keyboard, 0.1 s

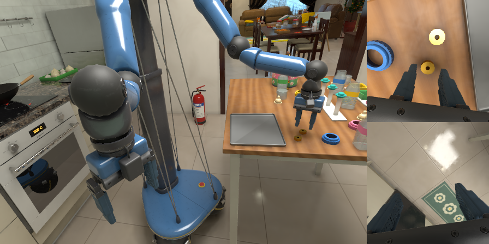R -134 319 293, 0 100 0, 67 0 74, 94. L 453 474 754, 0 100 0, -78 0 62, 40. Base. Camera 519, -5 48 88, 99 10 0

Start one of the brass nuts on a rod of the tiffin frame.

L> d1 f6
